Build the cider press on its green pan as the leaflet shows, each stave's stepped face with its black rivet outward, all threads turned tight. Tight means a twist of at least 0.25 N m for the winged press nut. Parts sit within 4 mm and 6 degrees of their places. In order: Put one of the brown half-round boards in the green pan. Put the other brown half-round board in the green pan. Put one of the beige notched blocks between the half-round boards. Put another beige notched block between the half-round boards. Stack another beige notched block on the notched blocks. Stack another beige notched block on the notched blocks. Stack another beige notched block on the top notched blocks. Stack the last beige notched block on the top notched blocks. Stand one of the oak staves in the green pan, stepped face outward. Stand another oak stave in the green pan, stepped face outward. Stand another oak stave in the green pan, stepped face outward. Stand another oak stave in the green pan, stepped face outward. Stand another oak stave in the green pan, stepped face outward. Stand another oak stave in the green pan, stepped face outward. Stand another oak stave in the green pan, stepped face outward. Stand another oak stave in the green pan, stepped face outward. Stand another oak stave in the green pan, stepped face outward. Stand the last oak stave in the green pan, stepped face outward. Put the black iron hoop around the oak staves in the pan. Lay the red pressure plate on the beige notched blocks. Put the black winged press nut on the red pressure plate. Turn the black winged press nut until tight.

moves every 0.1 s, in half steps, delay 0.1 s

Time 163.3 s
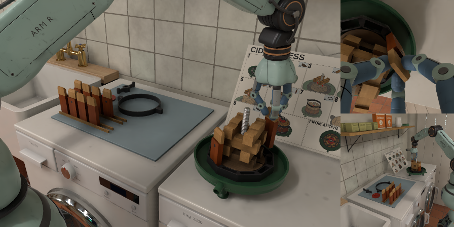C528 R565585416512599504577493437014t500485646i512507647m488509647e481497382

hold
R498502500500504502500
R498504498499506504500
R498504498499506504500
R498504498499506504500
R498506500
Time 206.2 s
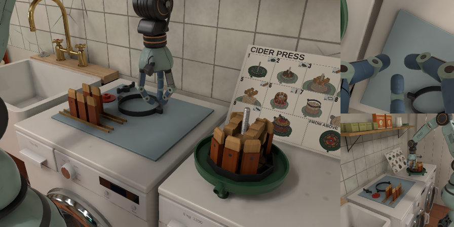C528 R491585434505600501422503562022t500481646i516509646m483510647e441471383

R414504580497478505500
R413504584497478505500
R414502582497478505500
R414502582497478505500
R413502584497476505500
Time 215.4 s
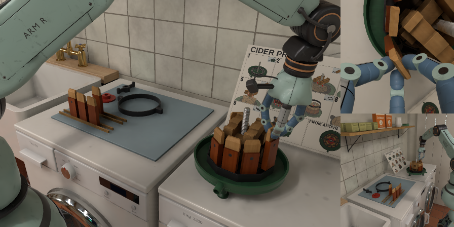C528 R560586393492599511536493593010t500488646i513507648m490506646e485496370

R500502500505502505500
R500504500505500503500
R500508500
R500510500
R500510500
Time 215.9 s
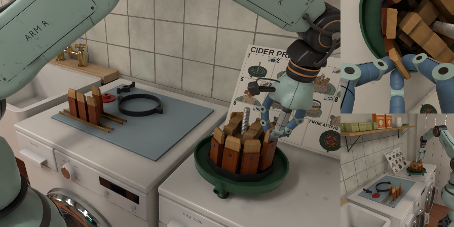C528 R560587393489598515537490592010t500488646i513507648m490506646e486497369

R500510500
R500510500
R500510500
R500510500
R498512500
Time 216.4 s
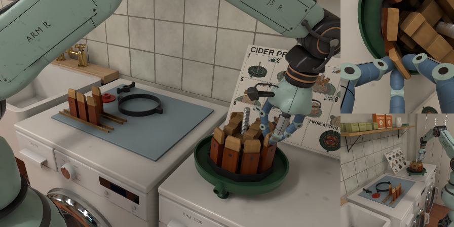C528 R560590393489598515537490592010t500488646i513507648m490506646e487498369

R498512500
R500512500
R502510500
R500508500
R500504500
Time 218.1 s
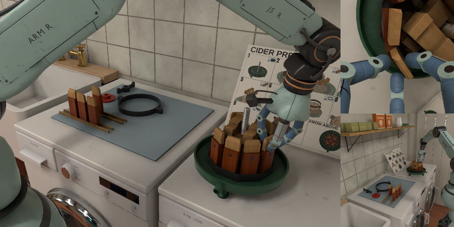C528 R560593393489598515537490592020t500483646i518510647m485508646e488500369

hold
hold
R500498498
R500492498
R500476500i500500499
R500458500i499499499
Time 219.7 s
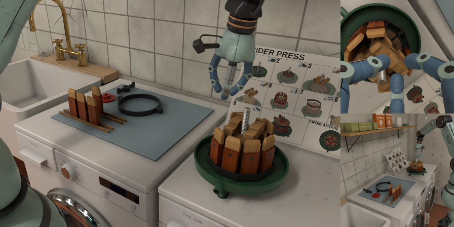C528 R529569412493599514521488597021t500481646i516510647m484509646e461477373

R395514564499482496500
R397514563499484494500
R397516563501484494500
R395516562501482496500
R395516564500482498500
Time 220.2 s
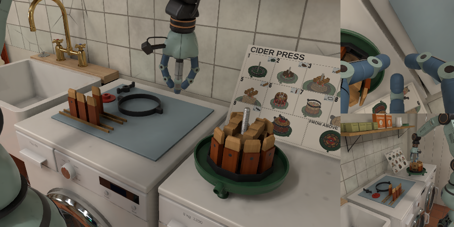C528 R501573430497599512504488599021t500481646i516510647m484509646e444470376

R397514563501484496500
R397514563501484496500
R395514564499482496500
R397516563499482496500
R397518565501484496500
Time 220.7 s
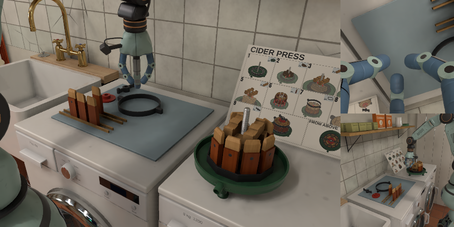C528 R472577447500599511487489599021t500481646i516510647m484509646e434468379

R397516565501484496500
R395516564499482496500
R395516562499482496500
R397516563500484498500
R397516565500484498500
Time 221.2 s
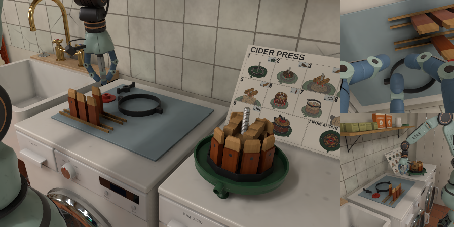C528 R444582465503599510471491595021t500481646i516510647m484509646e427470388

R397516565499482496500
R402516559499484496500
R409518555498486498500
R425526546500488498500
R448534532500490498500
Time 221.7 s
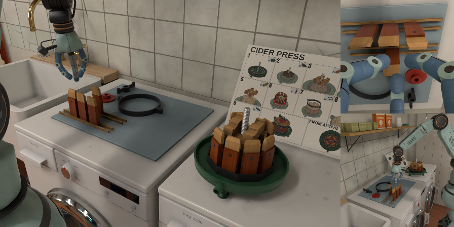C528 R419586480505599509458494591021t500481646i516510647m484509646e418477402

R474540517
R491534506
R498518500
hold
hold
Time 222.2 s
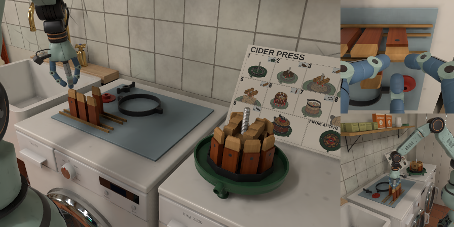C528 R412594485506599509454495589021t500481646i516510647m484509646e414482409

R502500500
hold
R500502500t500496500i503502500m496503500
R500516500i504502500
R500532500
R502540502i502501500
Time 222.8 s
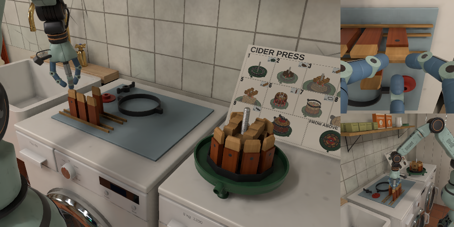C528 R412596485506599509454494589026t500479646i518511647m482510646e414482410

R502536502
R500522500
R500508500
hold
hold
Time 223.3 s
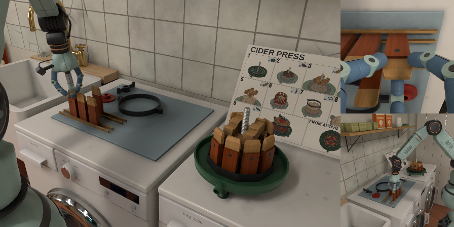C528 R412603485506599509454495589030t500477646i520512647m480512646e414486414

Rt500507501i495497501m505497501
hold
Rt500507500m505497500
Rt500504499i494497499m507496498
Rm507495498
Ri497498499m507496498
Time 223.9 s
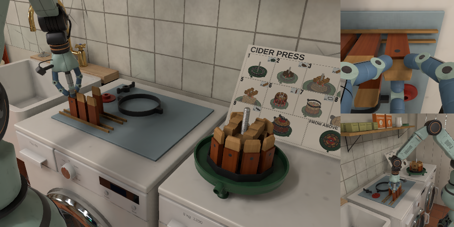C528 R412603485506599509454495589017t500485647i515509648m486508647e414486414

Rt500502500i497498499m507496498
Rt500504500i495498498m508496497
Rt500505500i493498498
Rt500506499i491499497
Ri491500497
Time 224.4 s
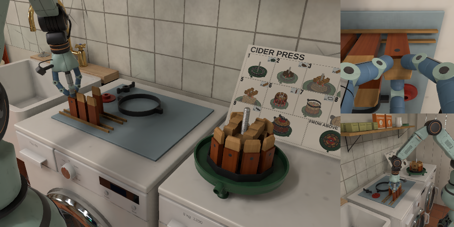C528 R412603485506599509454495589012t500486647i513506647m488507647e414486414

Rt500505497i492502497
R500498500
R500486500
R500470500
R500452500
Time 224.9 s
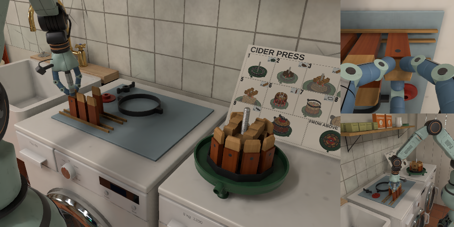C528 R412602485506599509454495589010t500489646i510506646m487508648e414485413

R500436500
R500418500
R502406498
R517400489498506502500
R538402475498516502500
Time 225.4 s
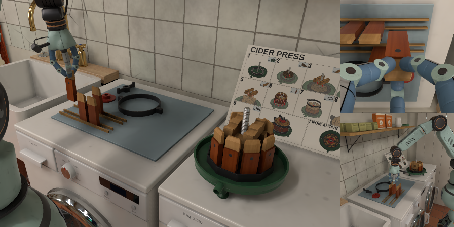C528 R412582485506599509454494589010t500489646i510506646m487508648e415478404

R564426458500524502500
R585456444498532500500
R595488436498536500500
R599506435498538500500
R597514436498538500500
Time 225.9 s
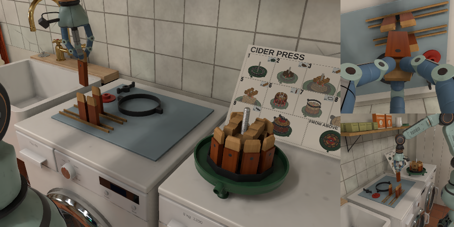C528 R431566472506600507477494597010t500489646i510506646m487508648e421470389

R597516434498538500500
R600516433498538500500
R600516433498538500500
R597516434498538498500
R600518433498538498500
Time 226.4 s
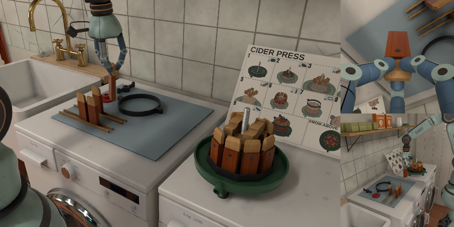C528 R455570455507600504510495599010t500489646i510506646m487508648e427467380

R599516435498538498500
R599516435498538498500
R600518433499538496500
R599518435499536496500
R601520437499536496500
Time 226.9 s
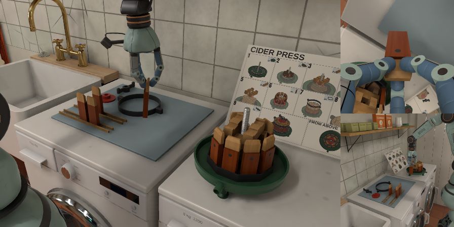C528 R484575435509600500547495588010t500489646i510506646m487508648e434467377

R602522441499530496500
R600524449498524498500
R596526459498518498500
R586528469498510498500
R575526475500506498500
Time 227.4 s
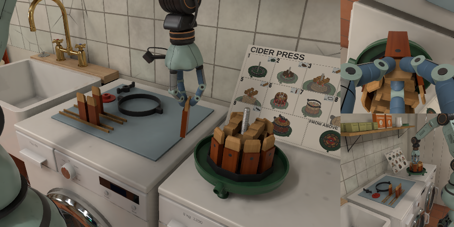C528 R512581419510599497569495572010t500489646i510506646m487508648e447472378

R557520483
R541516488
R521508496
hold
hold
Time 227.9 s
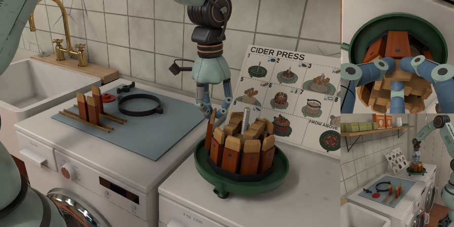C528 R525586415510599497571495571010t500489646i510506646m487508648e457477380

hold
R502500500498500498500
R504502501499498496500
R502504500499498496500
R502504500499498496500
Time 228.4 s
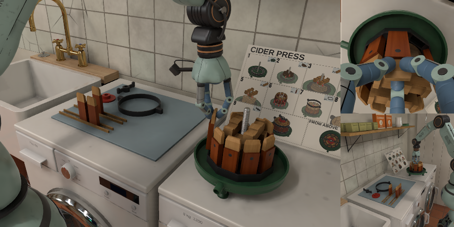C528 R526586415512599497570494571010t500489646i510506646m487508648e457477380

R502502500499498494500
R502502500497498493500
R500502498
R500508500
R500510500500500498500
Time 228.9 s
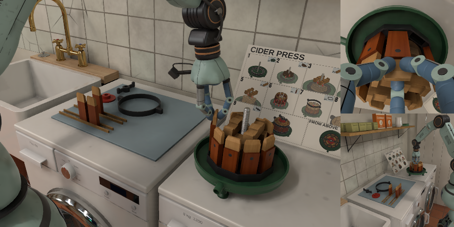C528 R527587415517598495569492572010t500489646i510506646m487508648e456476381

R500512500
R500510500
R500510500
R500510500
R500512500
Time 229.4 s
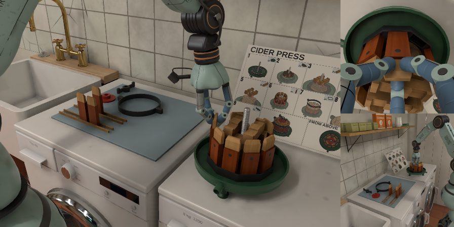C528 R527590415518598495569491572010t500489646i510506646m487508648e457477381

R500512500
R500510500
R500510498
R500510498
R500508500
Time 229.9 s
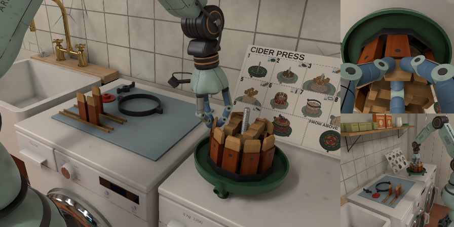C528 R527593415517598495569491572010t500489646i510506646m487508648e458478382

hold
R500504500
hold
hold
Rt500498501i502500501m506497498
R500502502t500499500i501500500m501499500
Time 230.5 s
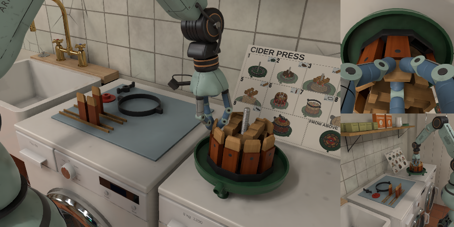C528 R527594415518598495569491572009t500489646i509506646m486508648e458479382

Rt500498500i502501500m499501500
Rt500497500i503503500m497502500
Rt500495500i504503500m496503499
hold
Rt500497500m498501499
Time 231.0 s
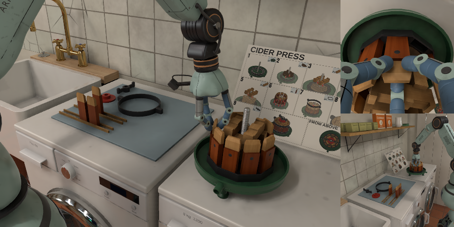C528 R527594415517598495569491572018t500485646i513508646m483510648e459479383

hold
hold
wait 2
R500498500
R500492500
R500476500
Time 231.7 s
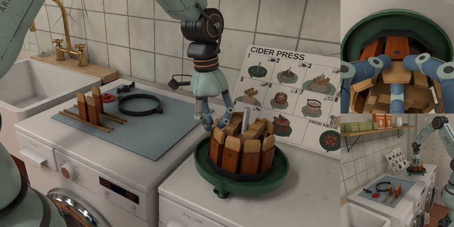C528 R527594415517598495569491572021t500483646i514509646m482510647e458479382

R493462505500504502500i501500501m501499500
R475460513502512502500t500499501
R454470527504524503500m502499500
R428484544504538503500i501500500
R406496558505548503500
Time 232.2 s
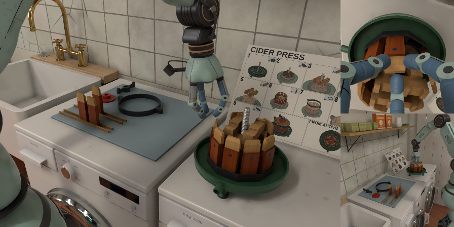C528 R522586418516599495575491565021t500482647i515509647m483510647e453475381

R397502565505554503500
R397502565505556503500
R395504564505556505500
R395504562505554505500
R393502566505556505500
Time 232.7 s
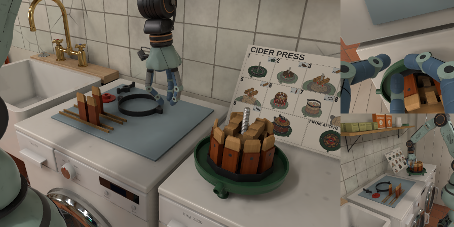C528 R494585435511599494597491521021t500482647i516509647m484509647e443473386

R395502566504558503500
R395504564504558503500
R395504566503558505500
R397504565501556504500
R395504566501556504500
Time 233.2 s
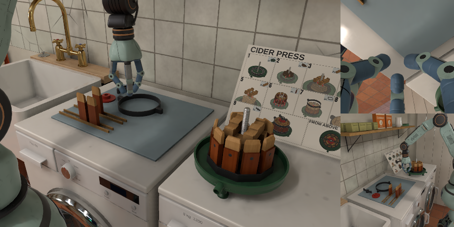C528 R465586453504600493594494468021t500482647i516509647m484509647e434474393

R395504564499556504500
R397502563500554502500
R397502563500554502500
R408506559499550504500
R422516549499544504500
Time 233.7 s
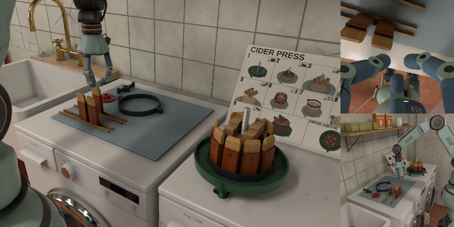C528 R436587471498600492566495425021t500482647i516509647m484509647e426479404

R444528533500532502500
R470538518500518502500
R488534508
R498518502
hold
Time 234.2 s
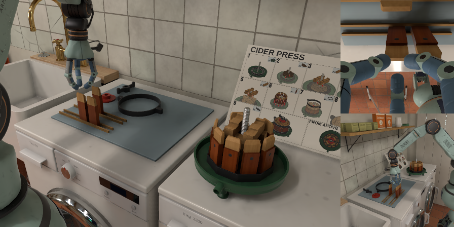C528 R423594479494599491545495411021t500482647i516509647m484509647e422485412

hold
R502500500
hold
hold
hold
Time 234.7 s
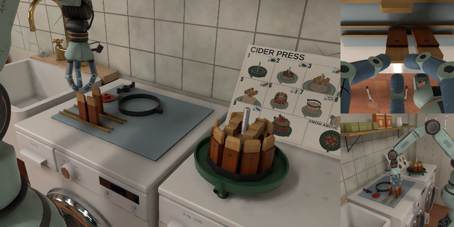C528 R423595479494599492546495411021t500482647i516509647m484509647e422485413

hold
R500518500t500495499i504503500m496502499
R500536500
R500540500t500496500
R498534498i502501500m498501500
R500518500502498498500
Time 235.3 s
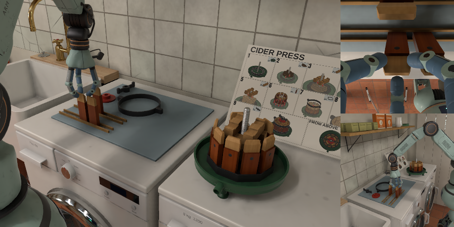C528 R423601479494599491546495411029t500477646i519511647m481511646e423488415

R500506500
R500500500500500500500
hold
R500500500
hold
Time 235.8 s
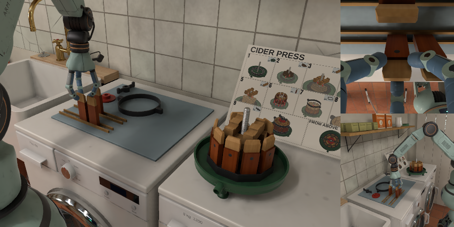C528 R423603479495600492546495411030t500477647i520512647m480511646e422488416

hold
hold
R498500500
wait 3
Rt500508500i495497501m505497501
hold
Rt500508500
Ri494497499m507496499
Rm507496498
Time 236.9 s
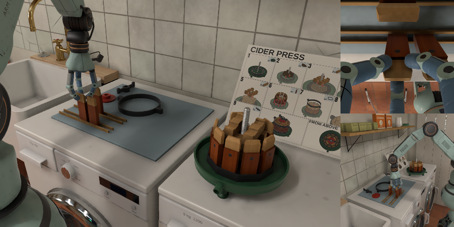C528 R423603479495600492546495411019t500484647i516509648m484509647e422488416

Ri497498499m508496497
Rt500502499i497498499m509495496
Ri495498499
Rt500503498i493498498
Rt500504498i491498498
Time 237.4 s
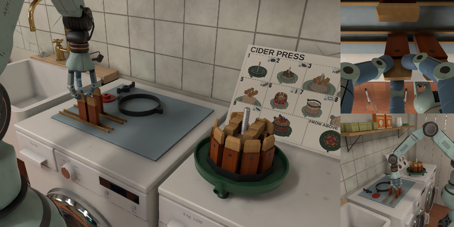C528 R423603479495600492546495411013t500486647i514506647m488507647e422488416

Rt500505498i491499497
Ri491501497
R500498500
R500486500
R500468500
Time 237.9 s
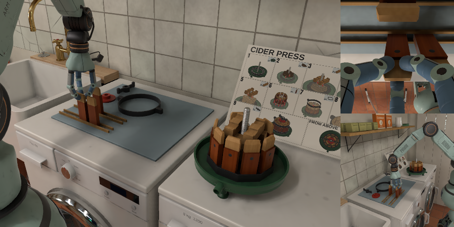C528 R423603479495600492546495411010t500487646i511506647m487507647e422488416

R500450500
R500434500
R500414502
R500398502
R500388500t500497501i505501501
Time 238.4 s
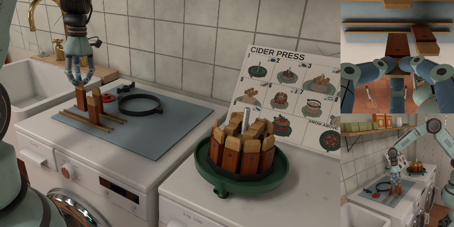C528 R423587479495600492546496411005t500489646i507506646m490506646e422482409

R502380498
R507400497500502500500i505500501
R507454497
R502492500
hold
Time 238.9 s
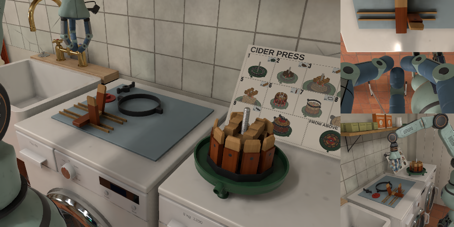C528 R424562478495600493545496411006t500486646i511507646m495503643e421476400

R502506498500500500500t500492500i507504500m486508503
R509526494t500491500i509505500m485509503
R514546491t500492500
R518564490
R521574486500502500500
